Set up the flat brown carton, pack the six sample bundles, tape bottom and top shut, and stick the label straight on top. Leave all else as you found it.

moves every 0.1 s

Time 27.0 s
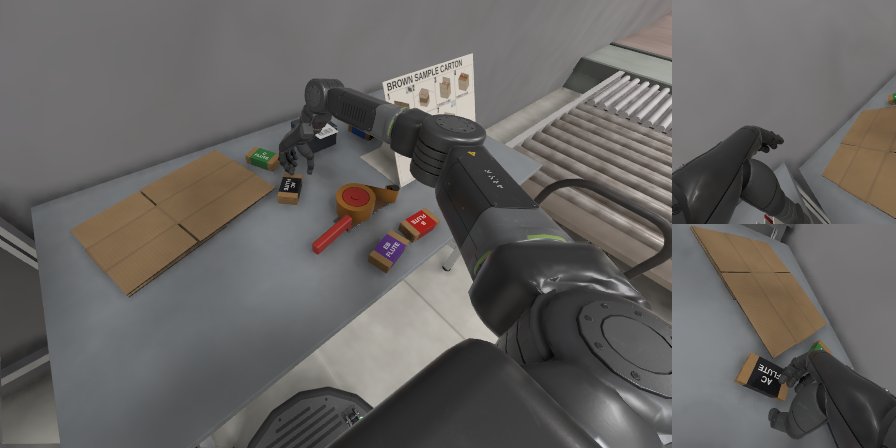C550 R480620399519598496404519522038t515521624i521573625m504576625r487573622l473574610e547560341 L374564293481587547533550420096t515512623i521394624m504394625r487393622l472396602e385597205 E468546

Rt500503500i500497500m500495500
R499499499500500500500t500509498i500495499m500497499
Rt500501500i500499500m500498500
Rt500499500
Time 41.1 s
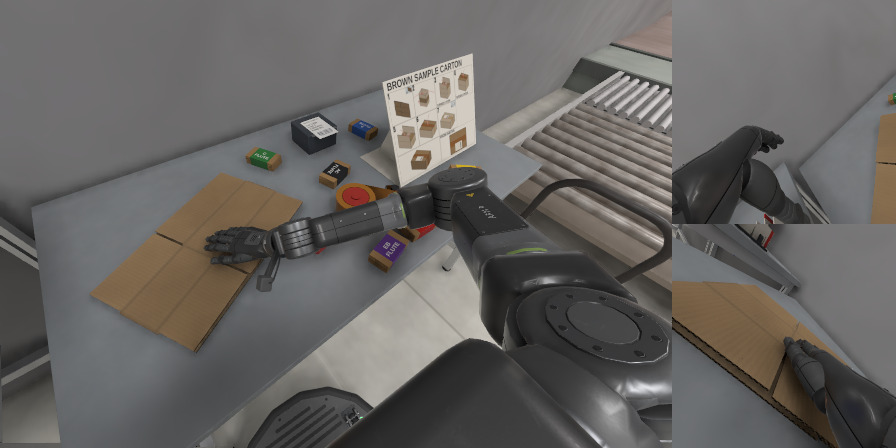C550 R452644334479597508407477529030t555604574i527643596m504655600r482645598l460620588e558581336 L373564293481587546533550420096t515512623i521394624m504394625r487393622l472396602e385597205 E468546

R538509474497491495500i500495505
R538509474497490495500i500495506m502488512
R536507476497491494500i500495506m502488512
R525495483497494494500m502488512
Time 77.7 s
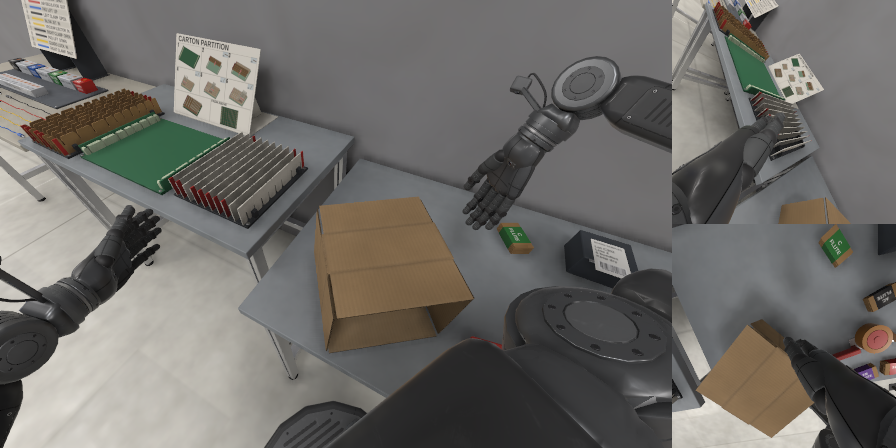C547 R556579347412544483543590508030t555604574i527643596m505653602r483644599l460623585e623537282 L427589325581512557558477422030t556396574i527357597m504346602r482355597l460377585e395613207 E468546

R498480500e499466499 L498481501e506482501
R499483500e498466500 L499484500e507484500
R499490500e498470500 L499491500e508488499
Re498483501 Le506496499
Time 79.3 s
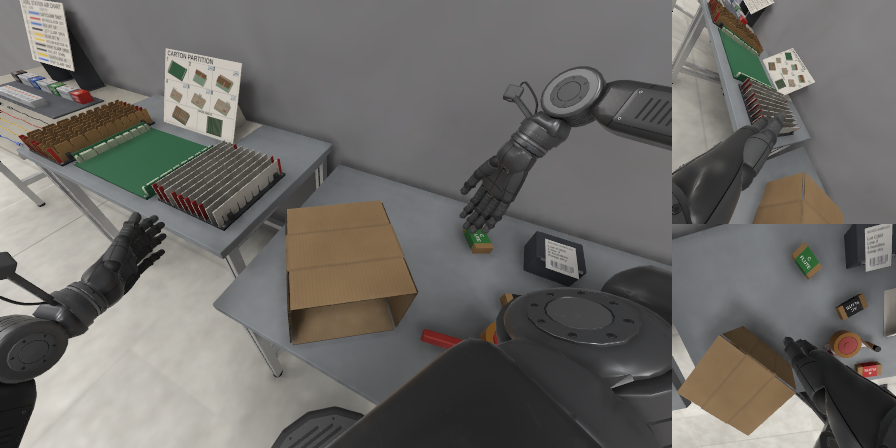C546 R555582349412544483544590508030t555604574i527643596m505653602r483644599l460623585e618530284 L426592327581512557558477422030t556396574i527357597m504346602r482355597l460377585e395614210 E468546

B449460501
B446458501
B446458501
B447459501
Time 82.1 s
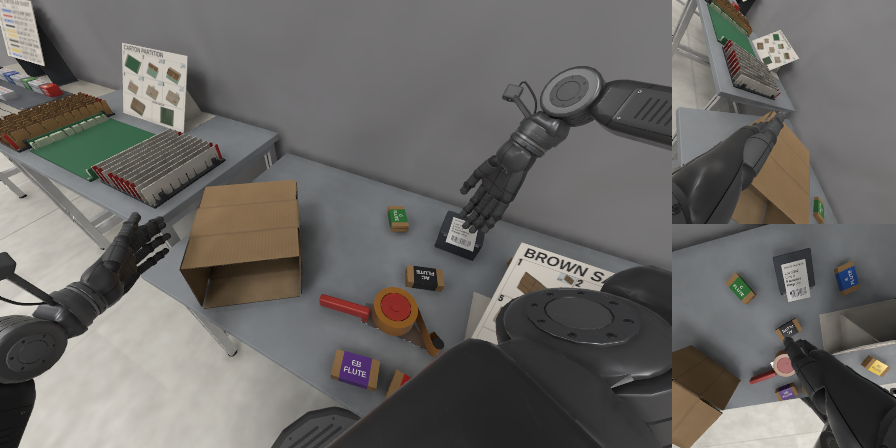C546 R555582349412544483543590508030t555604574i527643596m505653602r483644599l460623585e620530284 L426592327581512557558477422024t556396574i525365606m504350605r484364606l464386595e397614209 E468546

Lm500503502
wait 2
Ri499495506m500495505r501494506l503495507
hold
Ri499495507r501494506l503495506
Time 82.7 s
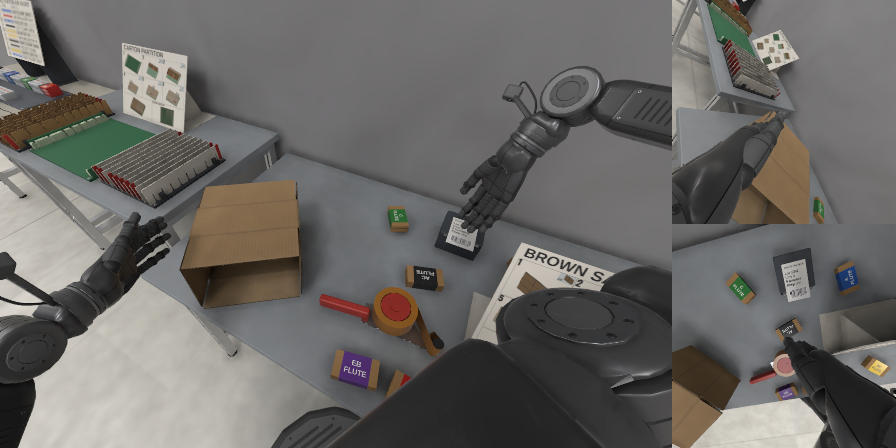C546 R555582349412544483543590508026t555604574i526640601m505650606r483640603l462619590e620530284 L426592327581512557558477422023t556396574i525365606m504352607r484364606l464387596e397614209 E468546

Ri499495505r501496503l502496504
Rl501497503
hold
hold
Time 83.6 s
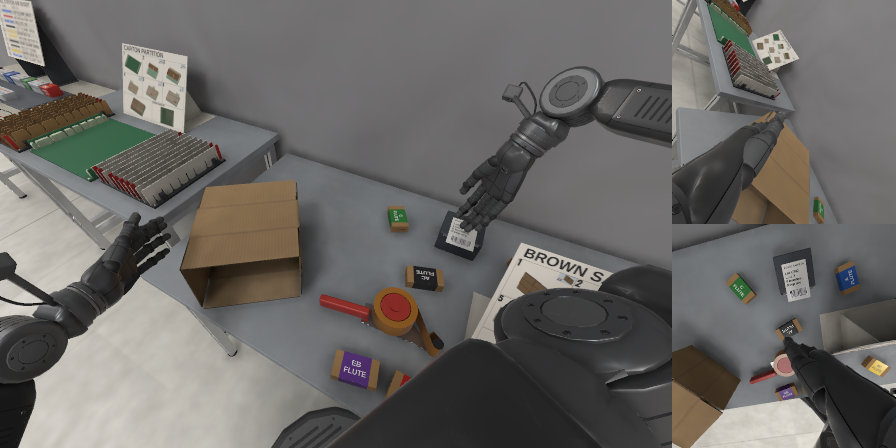C546 R554582349412544483543590508023t555604574i525635606m505649607r484636606l464615594e620528284 L426592327581512557558477422023t556396574i525365606m504352607r484364606l464386595e397614209 E468546

Re494482500
Re493482500
R496501501501499499500e492482503 L498500501
R478511502507494495500e493492513 L495505505
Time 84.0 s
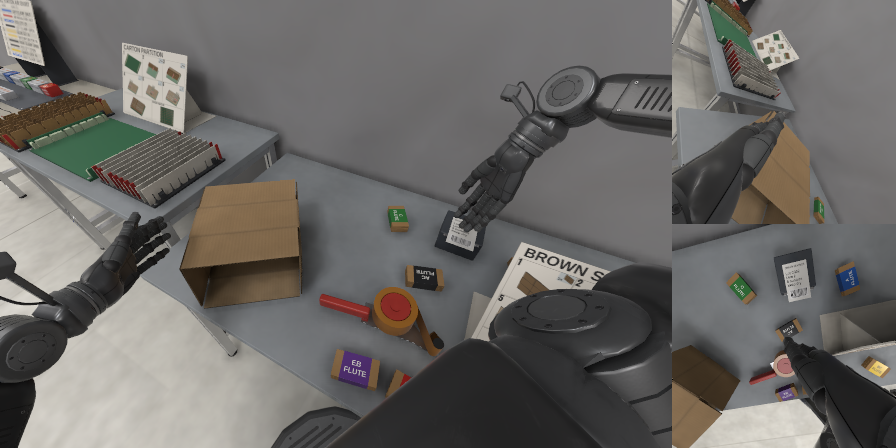C546 R554582349412545483544589509023t555604574i525635606m505649607r484636606l464615594e617520284 L426592327581512557558477422023t556396574i525365606m504352607r484364606l464386595e397614209 E468546

R458522504514488492500 L492509510
R448528506520483492500 L490508513
R448529506525481494500 L489502514
R449529505529482501500 L489496514
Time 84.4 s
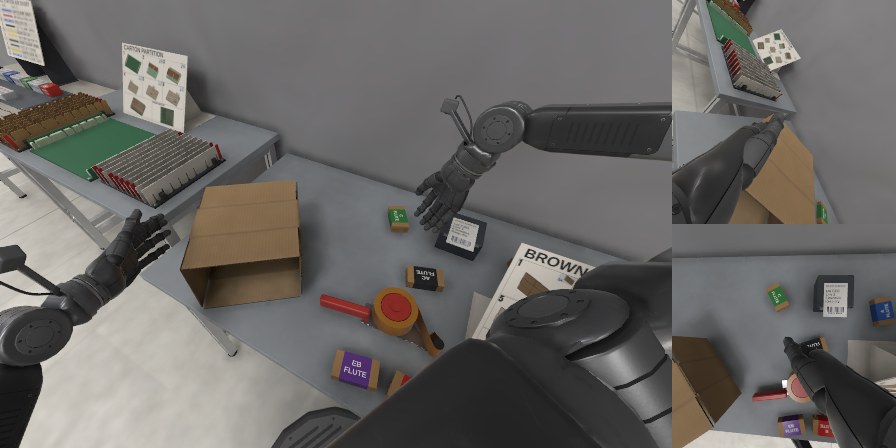C546 R533596351423560478545575548023t555604574i525635606m505648607r484636606l464615594e615525295 L422595333581512557558477422023t556396574i525365606m504352607r484364606l464386595e397613212 E468546

R450529504529484507500 L490493513
R456525502525489511500 L492494511
R463522501520493513500 L493495509
R468520501517495514500 L493496508
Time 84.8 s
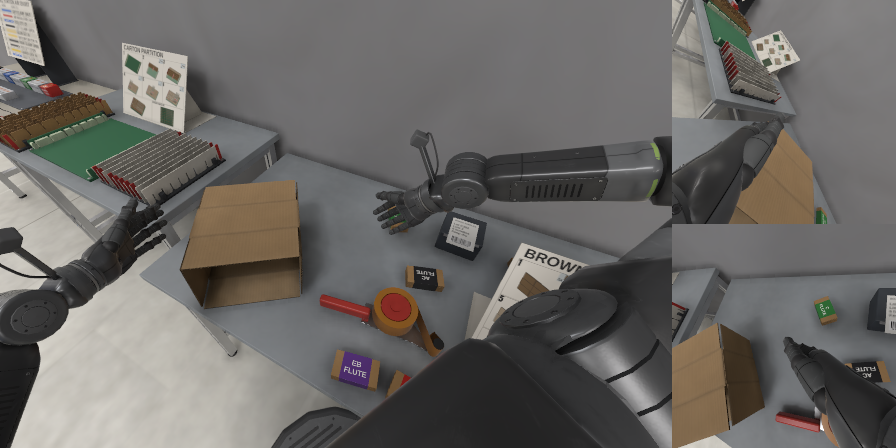C546 R516606352417553485524559577023t555604574i525635606m505648607r484636606l464615594e614536304 L419592338581512557558477422023t556396574i525365606m504352607r484364606l464386595e396612217 E468546

R477514500512498510500 L494498506
R487507500507500506500
R493503500504501503500 L498500500
R494503500502501502500 L498500500
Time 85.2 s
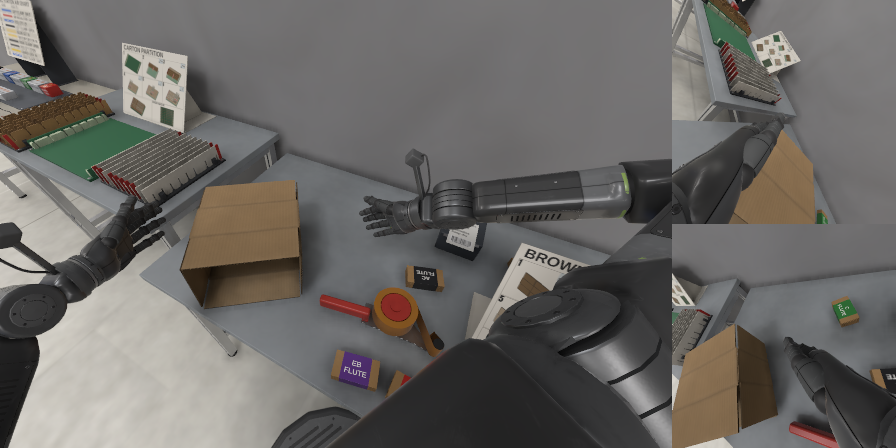C546 R510610353412547489518553583023t555604574i525635606m505648607r484636606l464615594e613544307 L418592339581512557558477422023t556396574i525365606m504352607r484364606l464386595e395611219 E468546

R494503500502501502500 L498500501
R494503500503501503500 L499500501
R494503500503501503500 L498501501
R494503500502500503500 L498501501
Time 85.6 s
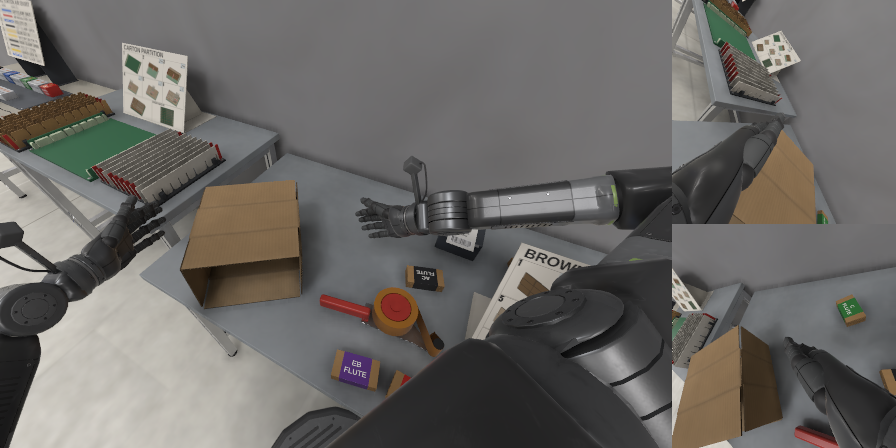C546 R508611353410544492517551584023t555604574i525635606m505648607r484636606l464615594e613547308 L417593340581512557558477422023t556396574i525365606m504352607r484364606l464386595e395611219 E468546

R493503500502500502500 L498500501
R493503500503501502500 L498500501
R494503499503501503500
R494503499503501503500 L498500500
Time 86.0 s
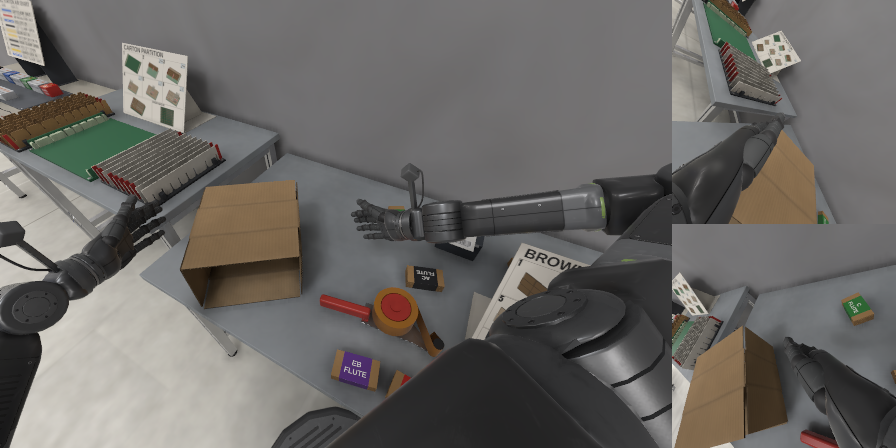C546 R505613353409540494515548586023t555604574i525635606m505648607r484636606l464615594e612550309 L417593341581512557558477422023t556396574i525365606m504352607r484364606l464386595e396611220 E468546

R494503500503500502500 L498500501
R493503500503500502500 L498500501
R492503499502500503500 L498500501
R491503498502500503500 L498500501
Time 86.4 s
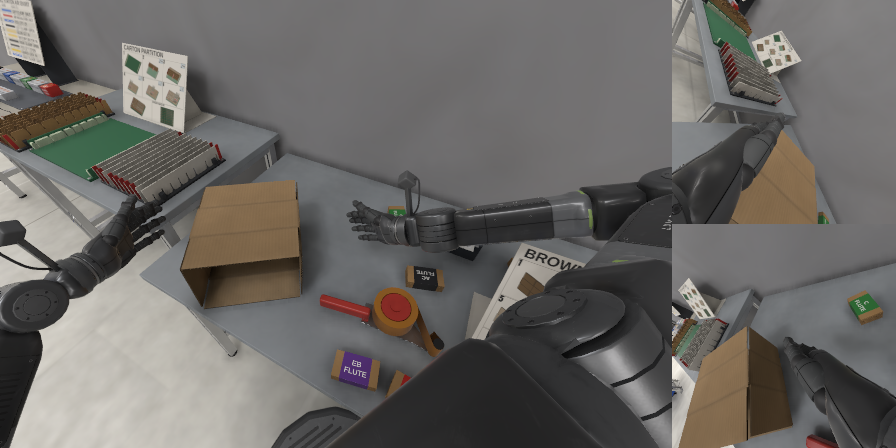C546 R503614353407537495514546588023t555604574i525635606m505648607r484636606l464615594e611554311 L417593341581512557558477422023t556396574i525365606m504352607r484364606l464386595e396611221 E468546

R493503499503500503500e499514500 L498500501e500500502
R487508500505503505500e499540494 L497505502e500501501
R478516500509507509500e494579482 L495512504
R470522502513511513500 L494517506
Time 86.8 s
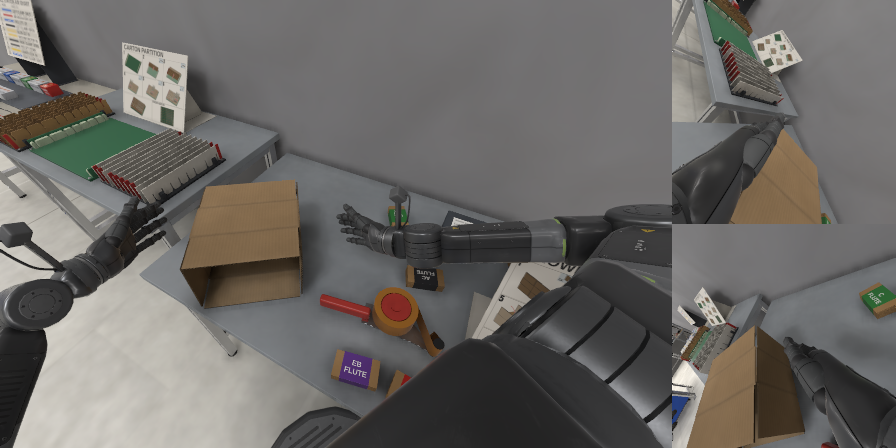C546 R495619353404528503514539591023t555604574i525635606m505648607r484636606l464615594e609569310 L415597343581512557558477422023t556396574i525365606m504352607r484364606l464386595e396611221 E468546

R467526504513514512500 L494525507
R461525502513515509500 L494537507
R458524500511515506500 L494546507
R459523499508513504500e438567457 L494553506500499500500
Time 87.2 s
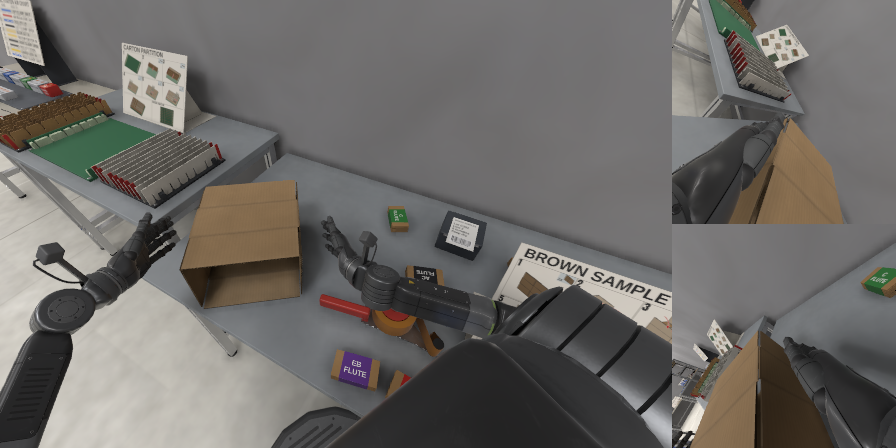C546 R480629356404514526529525592023t555604574i525635606m505648607r484636606l464615594e592611292 L413613346581512557558477422023t556396574i525365606m504352607r484364606l464386595e400614223 E468546

R462520500505509502500e440551460 L495557505
R466518501e448536467 L496559504
R475514501e461521478 L498549503
R487507500 L500527501
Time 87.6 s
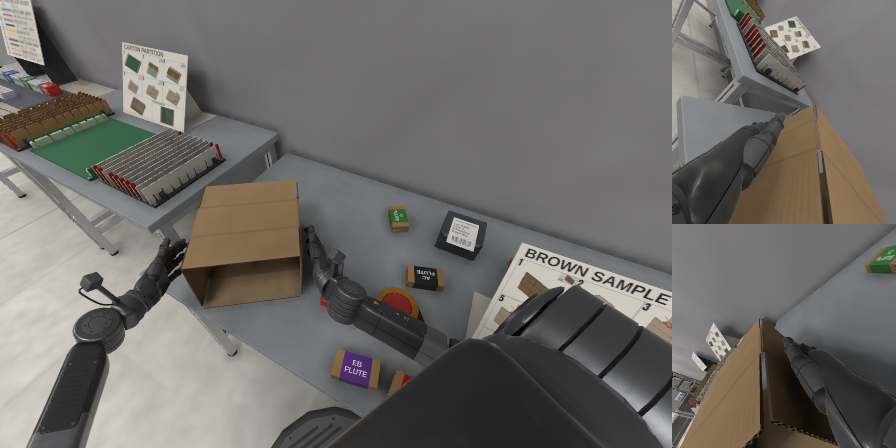C546 R468636356406512532534523591023t555604574i525635606m505648607r484636606l464615594e571628278 L412636348581511558559477422023t556396574i525365606m504352607r484364606l464386595e410619226 E468546

R496501500 L500507500
hold
hold
hold
hold
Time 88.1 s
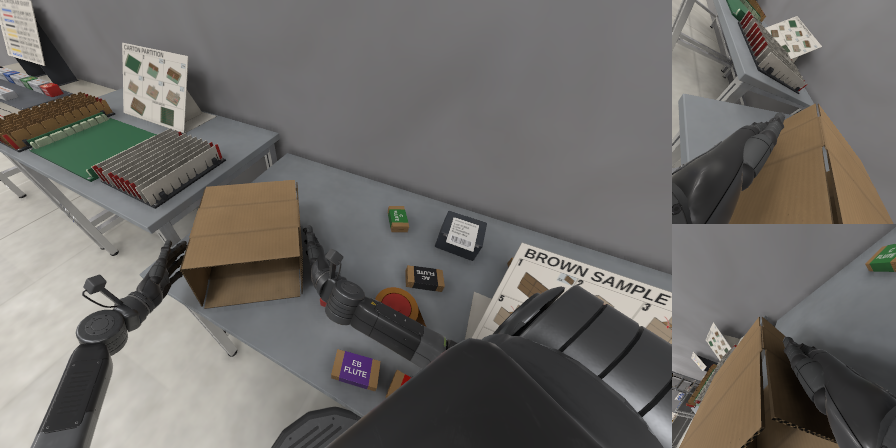C546 R467636356406512532534523591023t555604574i525635606m505648607r484636606l464615594e570628277 L412636348581512558559477423023t556396574i525365606m504352607r484364606l464386595e410619227 E468546

R501499499
R502499499 L501498500
hold
hold
hold
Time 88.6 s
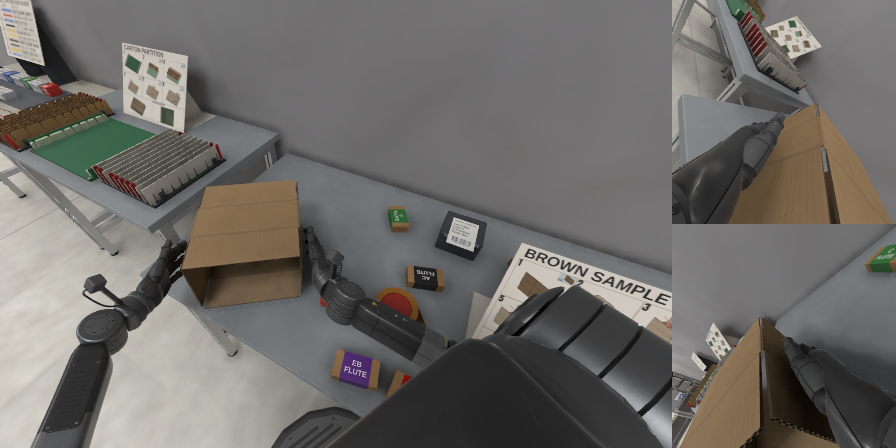C546 R468636356406512532534523591023t555604574i525635606m505648607r484636606l464615594e570628277 L412636348581512558559477423023t556396574i525365606m504352607r484364606l464386595e410619227 E468546

R497499500 L505500500
R495499500e491504495 L511499502
R493499499 L514499503
R494499499 L514499503
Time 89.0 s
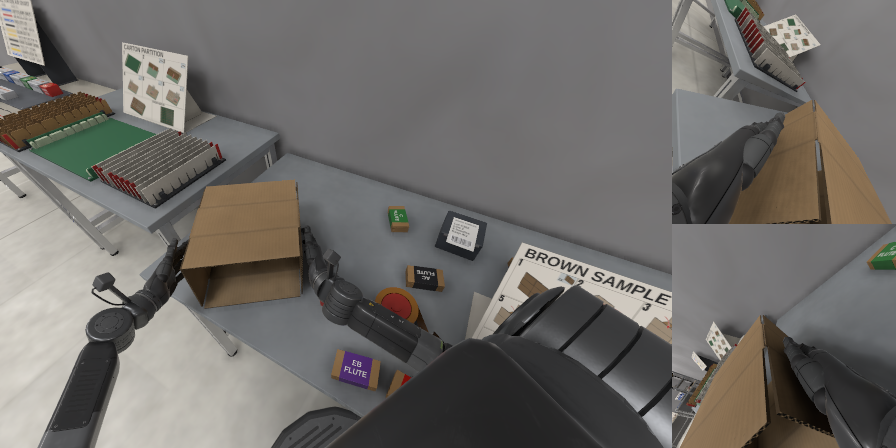C546 R466636356406512532534523591023t555604574i525635606m505648607r484636606l464615594e568629276 L416636349581512558559477423023t556396574i525365606m504352607r484364606l464386595e411620227 E468546

R494499500 L514499502
R494500500500501500500 L514500502
R494500500i500499501 L513499503
R494497500i499497503 L512497503500501500500
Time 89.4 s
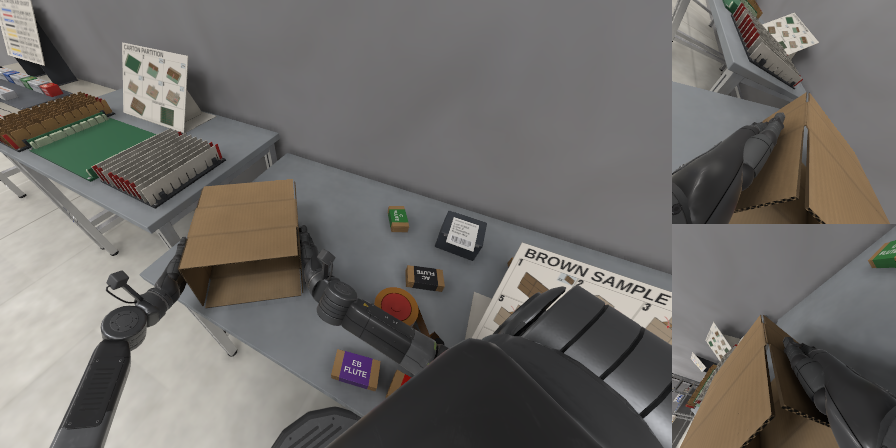C546 R464636356406512533535523591024t555604574i526637604m505648607r484637605l464615594e565630275 L422636350580512558559477423023t556396574i525364606m504352607r484363605l464385594e413621227 E468546

R495485500497500500500i499495505r499500500 L509486502497501500500r499501500l499496496
R496471500494499500500i498495505r499498502 L506472502494501499500i501498497r499502502l498496496
R496464501493498500500i499493506r499497504l501500500 L504464503493501498500i501496496r500504503l498496496
R497464501492498499500i499491507r500495505l501501499 L505464502492501498500i502495494r500507506l498496496
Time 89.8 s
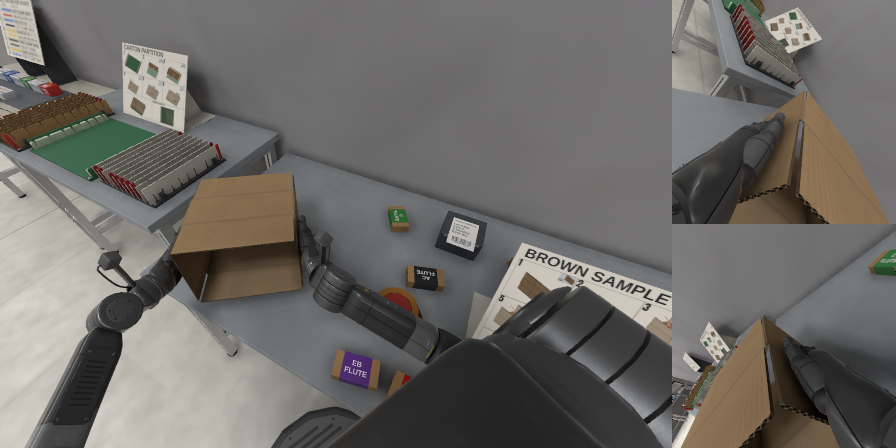C546 R463625357407516533536530588023t555604574i524636606m505648607r483637606l464616593e566628282 L423625351580516557560470426026t556396574i525360602m504352606r483361603l462381591e407617227 E468546

R500463503489496498500i500492507r501494505l501502498 L508463501489500497500i503495494r501510508l499498497
R503462505485494498500i501492506r502496503l500500499e509480548 L511462500485498496500i503497496m500501502r502513510l501503503
R506464507480491497500i502494505r503498500l500498502e510472555 L515463499480495495500i501499499r503514510l502505505
R508468508476489496500i503500500r503499500e508468554 L518467498477493494500i499502503m500502503r503514510
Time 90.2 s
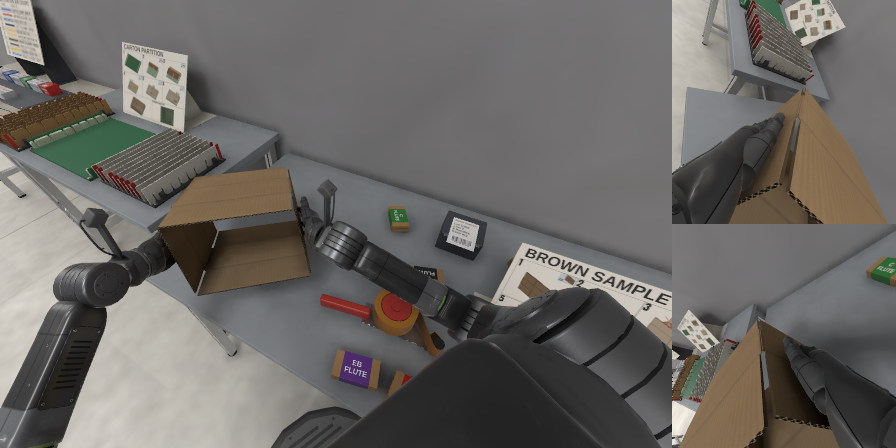C546 R466611360406528521533549581022t555604574i526633608m505648607r485637605l464617592e568621300 L426611351577527558563450440026t556396574i527359600m504352608r484364606l463384593e403612231 E468546

R507473509475489495500i502501498r502499500l500497503e502467548 L518473499476493493500i498504504m500501501r503513509
R505478510475490495500i501505495r500497502l499494505e496469543 L516478501476494492500i498505505m500500499r502510508
R503483511475490494500i500505494r499495504l499492506e489472537 L514483502476494491500i499505504r500508507
R501488512475491493500i498503496r498493506l499493506e484474533 L513489503475495490500i498506505r498507506
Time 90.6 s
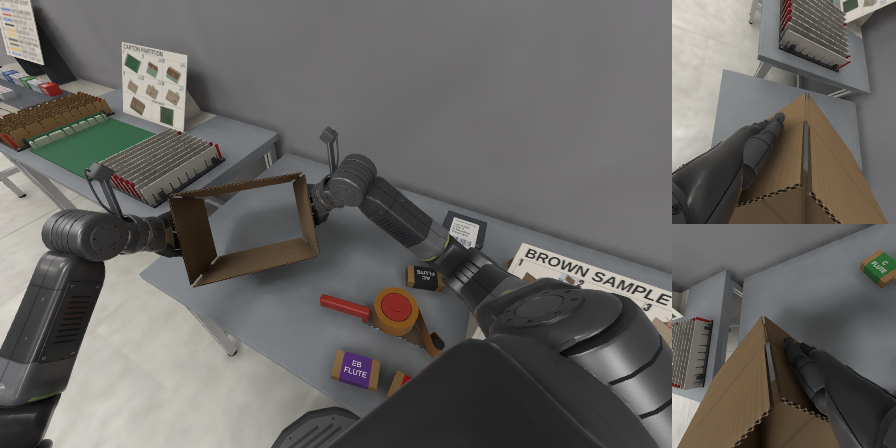C547 R469605364409541497531572562025t555604574i527639602m505648607r484637605l464615594e567608318 L430605351574539555562427470023t556396574i525365606m504352607r485364606l464384593e402604244 E468546

R500491512475492493500i497499501r498494506e482472531 L511492504476495489500i499502502r497507506l500501501e501470534
R499495512475492492500i498497504e478474528 L510495505476494489500r496508506l500502502e501469531
R497499511475492492500r500495506 L509499504476494488500i501501502l501504503e505471529
R496502511476492491500i501496504r503495505 L509502504476494487500i502501501r498507505l501503502e506471526
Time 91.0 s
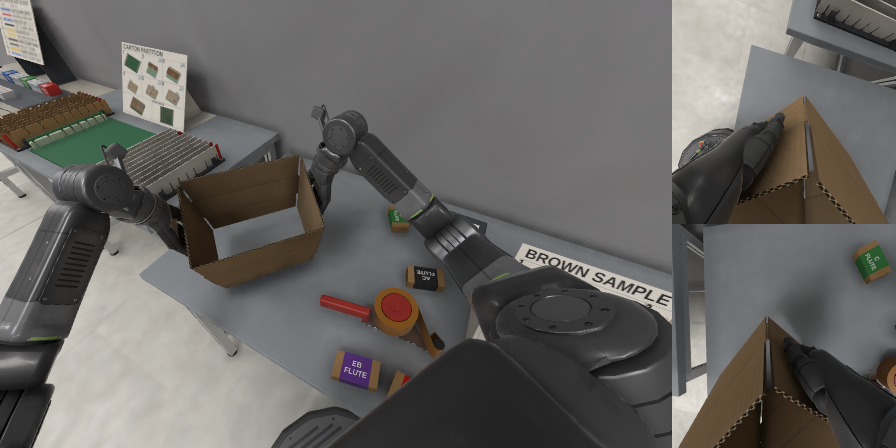C547 R471605370417548472537585536024t555604574i524638603m505648607r482637606l463614595e558597329 L433605352575547546551414504023t556396574i525365607m504352607r482364606l463385594e403592257 E468546

R494506511476492491500i502495505r505494505e470472522 L508505504477494487500r500505503l501502501e505470523
R493508510476493490500i503496504r506501499e471466522 L507507504478493486500i502497497r502504502l502503503e509473522
R493511509477494490500i503495504r506505495e468465519 L507510504480493486500i502495495r503504503l502504504e513477521
R493514508479494490500i502499501r504505494e462466515 L507513503481493487500i501495495r504505504e517479521
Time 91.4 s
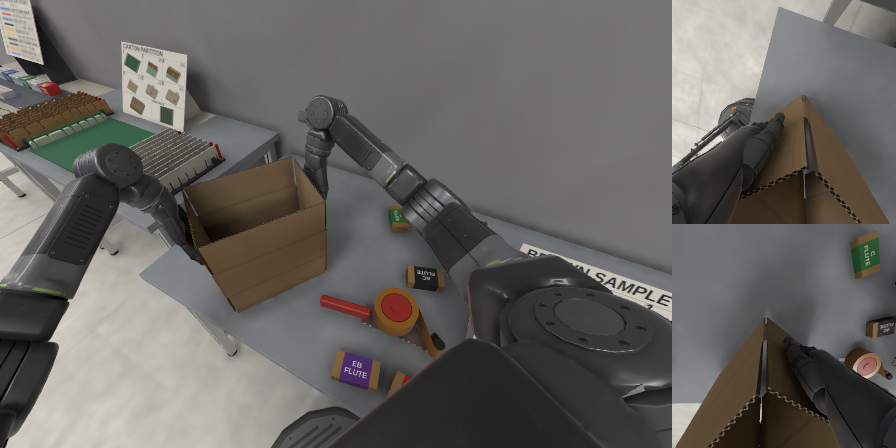C547 R470610374429548448549586512023t555604574i527636605m505648607r488639604l464614595e545584338 L434610353579548538534414537024t556396574i527363604m504352607r484363605l465384594e406580266 E468546

R494514504486496494500i500500499r499505494e471476508 L505514502487495490500i500495494r503506506l501507506
R496512500493499498500i498499500r496499500e485490503 L504513500494497494500i499495494r502507506l499506504
R503508501i497502498r496496504 L498507496i499500499r499508507l497503502
R509501504i496505494r498495505 L492501492i499501501r497506505l496498497
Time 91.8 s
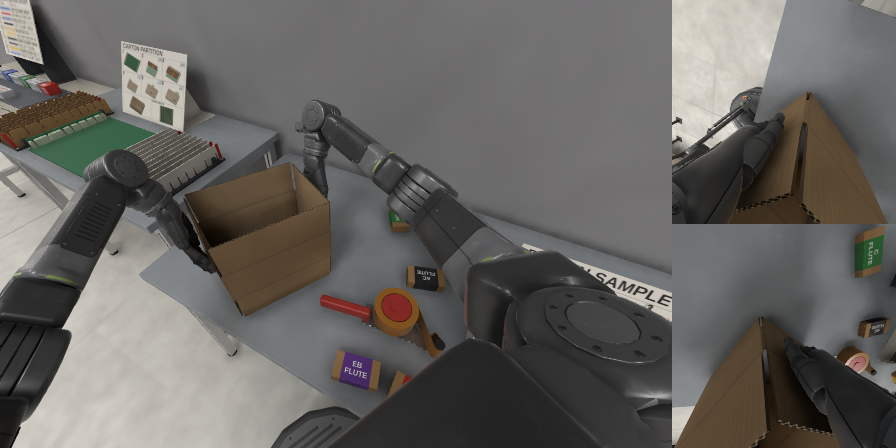C547 R471614376433546441553585505024t555604574i525636605m505648607r485639604l463612596e538577340 L434614353581546536528416546024t556396574i526362604m504352607r486368610l464390598e409578269 E468546

R513498507i497505494 L487497490i500501502r494503502l496496496
R516497509i500501499 L483497488r495497497l499495496
R512497506i502500501 L488498491500500499500i500501501r499495495l501495496
Ri502499501 Li500502502r502495496l502497498
